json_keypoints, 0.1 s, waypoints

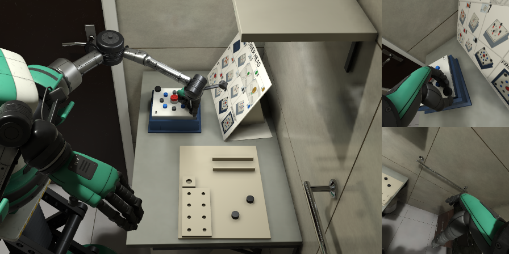R 439 -272 547, 0 0 -100, 100 0 0, 96, tips 15 -12 123, 21 106 124, 4 106 125, -13 107 122, -28 104 102. L 448 523 94, 0 0 -100, 42 -91 0, 32, tips 15 -23 124, 23 -71 125, 6 -71 125, -10 -40 66, -21 -39 60. Base. Camera 665 -671 1154, -13 71 -69, 98 19 1
{"right": {"points": [439.0, -271.8, 666.6, 380.9, -271.9, 546.7, 496.9, -271.6, 546.6], "thumb": [14.9, -12.1, 123.1], "index": [21.1, 105.7, 124.2], "middle": [3.9, 106.3, 125.3], "ring": [-12.5, 106.7, 121.6], "little": [-28.1, 104.4, 102.2]}, "left": {"points": [447.9, 522.6, 214.2, 459.4, 499.1, 94.2, 437.2, 546.6, 94.2], "thumb": [15.2, -23.3, 124.5], "index": [23.5, -70.9, 125.1], "middle": [6.0, -70.5, 124.9], "ring": [-10.0, -40.2, 66.0], "little": [-21.0, -38.7, 60.0]}, "base": [0.0, 0.0, 0.000]}

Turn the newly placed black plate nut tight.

{"right": {"points": [438.7, -271.8, 666.6, 380.5, -271.8, 546.7, 496.5, -271.8, 546.5], "thumb": [14.9, -12.0, 123.1]}, "left": {"points": [448.9, 521.3, 214.8, 472.8, 514.5, 94.5, 422.2, 529.9, 95.2], "thumb": [15.4, -23.4, 124.5], "index": [23.6, -70.3, 126.0], "middle": [6.3, -70.8, 125.9], "ring": [-10.1, -39.3, 65.1], "little": [-21.5, -39.6, 59.1]}, "base": [0.0, -0.1, 0.000]}
